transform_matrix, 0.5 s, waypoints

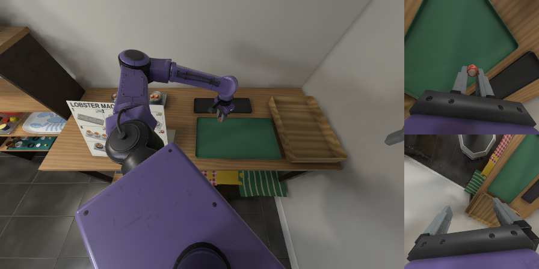R 468 -161 1277, 0 0 -100, 0 100 0, 94. L 462 310 931, 0 -1 -100, 14 99 0, 23. Base. Head 49 60. Camera 94 50 1513, 33 37 -87, 75 -66 0
right matrix: -1.000 -0.002 0.000 0.468 -0.002 1.000 0.001 -0.161 0.000 0.001 -1.000 1.277; gripper: 0.094
left matrix: -0.990 0.138 0.003 0.462 0.138 0.990 -0.005 0.310 -0.003 -0.005 -1.000 0.931; gripper: 0.023
base: 0.000 0.000 0.000
head: 0.849 1.050

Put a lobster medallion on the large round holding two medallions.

right matrix: -1.000 -0.002 0.001 0.468 -0.002 1.000 0.001 -0.161 -0.001 0.001 -1.000 1.277
left matrix: -0.981 -0.196 -0.007 0.393 -0.196 0.981 0.001 0.507 0.006 0.002 -1.000 0.930; gripper: 0.018
head: 0.846 1.049
